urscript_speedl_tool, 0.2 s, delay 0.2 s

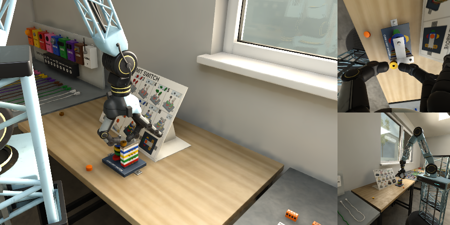R -137 519 853, 0 100 0, 85 0 53, 22, tips 0 -24 158, 30 125 157, 0 21 161, -30 123 158. Camera 636, 1 43 90, 100 -3 0

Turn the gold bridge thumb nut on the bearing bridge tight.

speedl(in_tool([0.002, 0.000, -0.004, 0.02, 0.03, -1.97]), a=5)
rq_move(219)
set_thumb([0.000, 0.000, 0.000])
set_index([0.000, 0.000, 0.000])
set_middle([0.000, 0.000, 0.000])
set_ring([0.000, 0.000, 0.000])
